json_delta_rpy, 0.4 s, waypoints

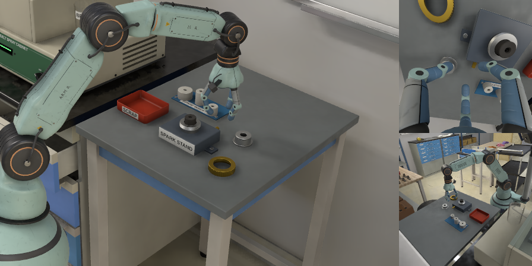R 481 -241 104, 1 0 -100, 29 96 0, 56, tips 0 -35 146, 31 18 147, -31 18 146. Base. Camera -867 -1190 1058, 67 51 -53, 64 -77 6

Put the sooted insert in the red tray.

{"arm": {"position": {"x": -52.6, "y": 63.5, "z": -6.1}, "rotation": {"roll": 0.3, "pitch": 0.5, "yaw": -7.6}, "thumb": {"thumb_x": 0.0, "thumb_y": -0.1, "thumb_z": 0.0}, "index": {"index_x": 0.1, "index_y": 0.1, "index_z": -0.1}, "middle": {"middle_x": 0.3, "middle_y": -0.2, "middle_z": 0.0}}, "base": {"forward": -0.1, "left": 0.1, "turn_left": 0.0}}
